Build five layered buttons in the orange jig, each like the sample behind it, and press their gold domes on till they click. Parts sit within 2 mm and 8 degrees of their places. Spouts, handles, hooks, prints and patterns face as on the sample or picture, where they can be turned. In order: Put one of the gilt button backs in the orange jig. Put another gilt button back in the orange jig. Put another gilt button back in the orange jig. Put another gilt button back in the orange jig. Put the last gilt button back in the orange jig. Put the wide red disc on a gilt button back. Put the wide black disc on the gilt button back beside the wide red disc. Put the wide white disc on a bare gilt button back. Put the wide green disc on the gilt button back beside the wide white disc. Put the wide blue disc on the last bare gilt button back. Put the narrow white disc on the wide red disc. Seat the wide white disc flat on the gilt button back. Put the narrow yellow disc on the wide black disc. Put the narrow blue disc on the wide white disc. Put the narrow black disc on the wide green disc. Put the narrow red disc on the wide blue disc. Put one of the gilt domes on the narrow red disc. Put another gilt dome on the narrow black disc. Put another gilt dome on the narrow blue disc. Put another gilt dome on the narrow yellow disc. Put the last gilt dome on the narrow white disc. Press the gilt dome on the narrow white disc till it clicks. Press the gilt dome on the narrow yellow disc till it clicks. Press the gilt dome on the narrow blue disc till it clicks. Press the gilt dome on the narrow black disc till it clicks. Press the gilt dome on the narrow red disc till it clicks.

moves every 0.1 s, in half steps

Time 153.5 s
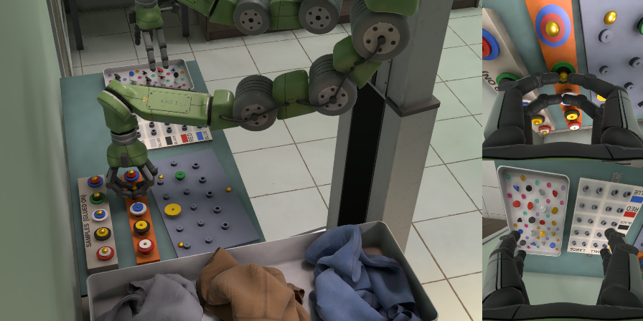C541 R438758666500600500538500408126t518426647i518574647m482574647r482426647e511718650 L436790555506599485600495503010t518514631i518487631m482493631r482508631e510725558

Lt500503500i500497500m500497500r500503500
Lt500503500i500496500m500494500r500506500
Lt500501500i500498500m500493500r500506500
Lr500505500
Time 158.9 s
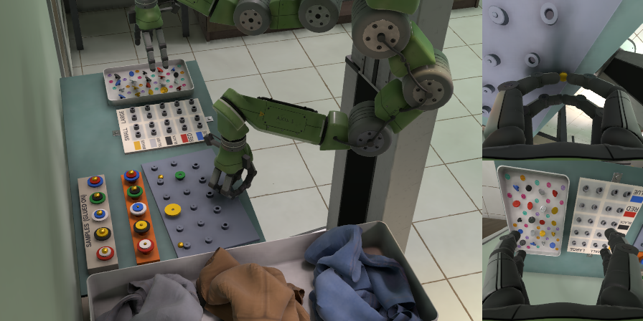C541 R438758666500600500538500408126t518426647i518574647m482574647r482426647e510718650 L496794563500600500568500574008t518512630i518488630m482494630r482506630e573738553

L452468480
L425470468t500495498i500506497m500505498r500495498e422498504
L405474462i500507496m500506497r500494497
L395478459t500494497i500508495m500507496r500493496
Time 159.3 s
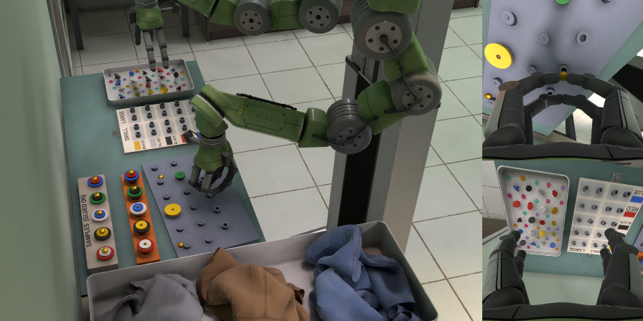C541 R439758666500600500538500407126t518426647i518574647m482574647r482426647e510718650 L485789558500600500568500574007t518512631i518489631m482494630r482506630e558737554

L396482457i500509495
L396488457
L400492458
L405494462
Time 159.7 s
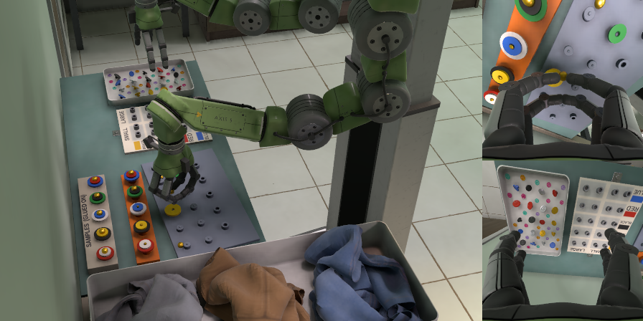C541 R438758666500600500538500408126t518426647i518574647m482574647r482426647e510718650 L460786548501600500568499574007t518512631i518489631m482494630r482506630e536732552

L415496465
L434500473
L458502482
L481500492e481500498
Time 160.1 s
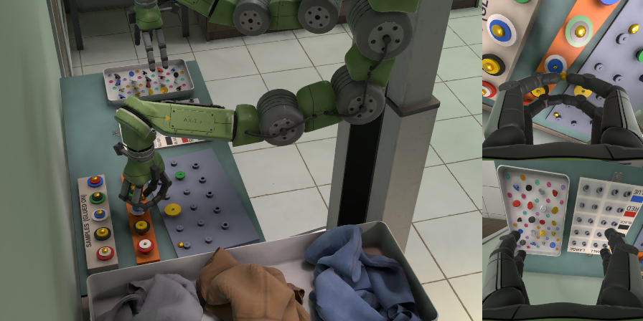C541 R438758666500600500538500408126t518426647i518574647m482574647r482426647e510718650 L445786543501600500568499574007t518512631i518489631m482494630r482506630e522727549

Le496506499
hold
hold
L495512496
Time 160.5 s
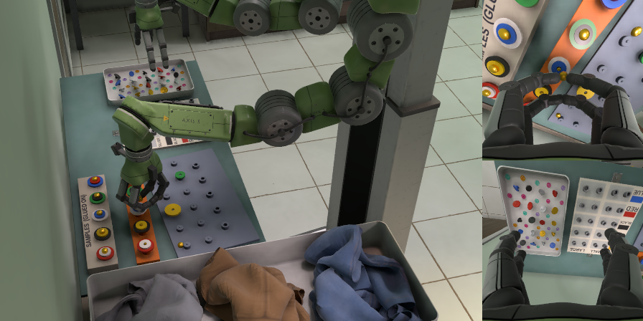C541 R439758666500600500538500408126t518426647i518574647m482574647r482426647e510718650 L445785542500600500568500574007t518512631i518489631m482494630r482506630e522728549

L491520492
L492520494
L497512497
L503508500
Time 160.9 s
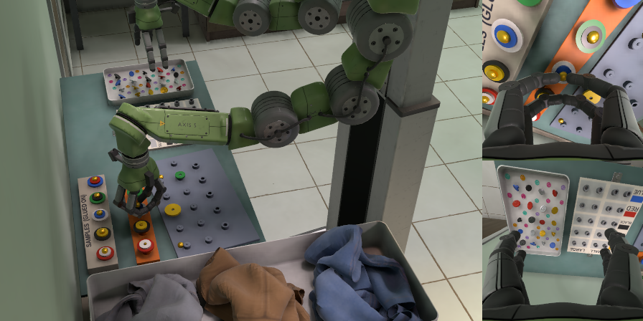C541 R438758666500600500538500408126t518426647i518574647m482574647r482426647e510718650 L443789542500600500568500574007t518512631i518489631m482494630r482506630e520728549

L503502500t500495497i500507496m500506497r500494497
L504502498t500498499i500502499m500502499r500498499
L503502500t500501500i500499500m500499500r500501500
L503502500t500502500
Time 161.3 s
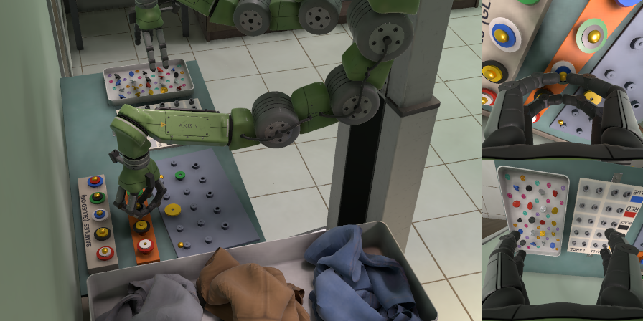C541 R439758666500600500538500408126t518426647i518574647m482574647r482426647e510718650 L443790541500600500568500574007t518512631i518489631m482494630r482506630e520729549

Lt500503500i500498500m500498500r500502500
Lt500503500i500497500m500498500r500502500
Lt500504500i500495500m500494500r500506500
Lt500501500i500497500m500493500r500507500
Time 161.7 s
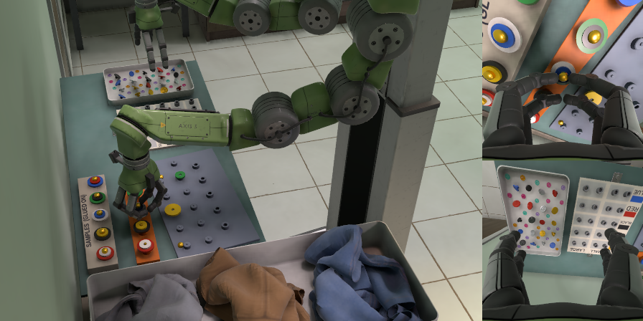C541 R438758666500600500538500408126t518426647i518574647m482574647r482426647e510718650 L443790542500600500568500574013t518515631i518486631m482492630r482509630e520729549

Li500499500
hold
hold
L501496498
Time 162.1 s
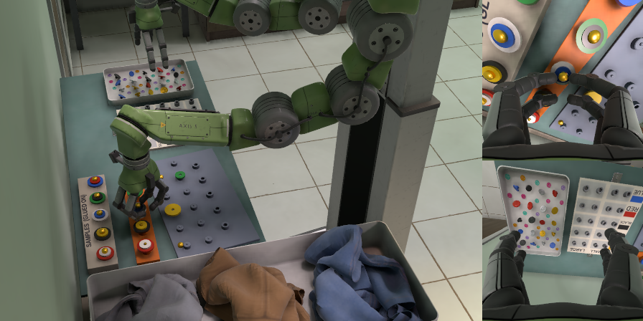C541 R438758666500600500538500408126t518426647i518574647m482574647r482426647e510718650 L443790542500600500568500574015t518516631i518484631m482485630r482515630e520729549

L501490498
L503484500
L503474500
L505468504498500499500t500501500i500499500m500498501r500502501
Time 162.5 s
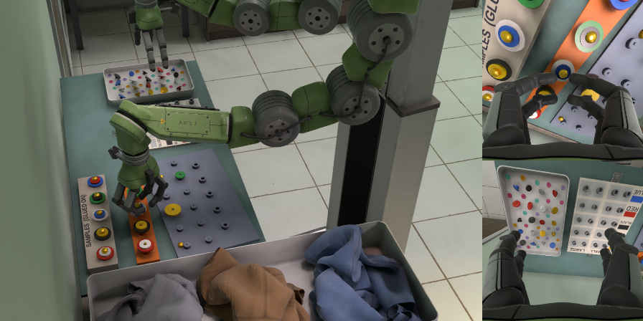C541 R438758666500600500538500408126t518426647i518574647m482574647r482426647e510718650 L443787542500600500568500574015t518516631i518484631m482485630r482515630e520728549

L508472522492506494500
L515484545486512489500m500498500r500501500
L519494566482514488500m500499500
L524502578482514488500
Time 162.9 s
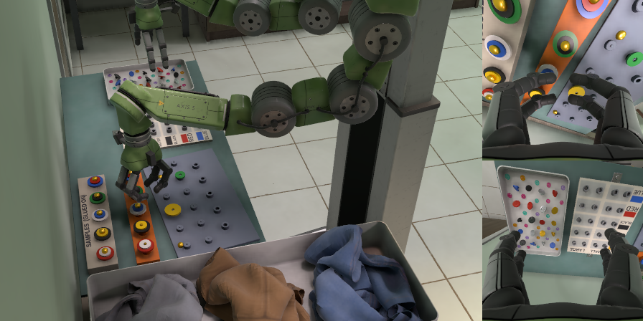C541 R438758666500600500538500408126t518426647i518574647m482574647r482426647e510718650 L446784551506599489573503568017t518517631i518483631m482483631r482516630e519725554

L526508585483514486500
L526512583484514485500
L524514576484514485500
Re497498500 L521514566486514486500e481492546
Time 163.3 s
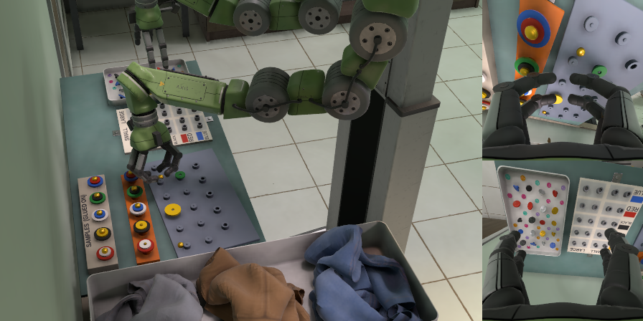C541 R438758666500600500538500408126t518426647i518574647m482574647r482426647e510718650 L451787568515596476580502560017t518517631i518483631m482483631r482516630e517723564

L517510552487512487500e480490538
Re497498500 L512506536492508488500e482490529
L507502516497504495500e489490514
Le496496505
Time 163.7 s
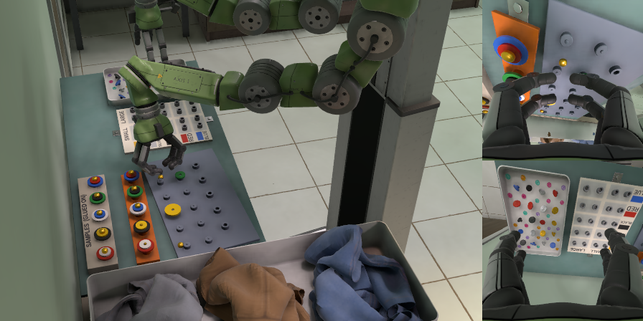C541 R438758666500600500538500408126t518426647i518574647m482574647r482426647e511718650 L453788574520593470583500555017t518517631i518483631m482483631r482516630e514722570

hold
hold
L501514498500494500500
L503532500500490500500
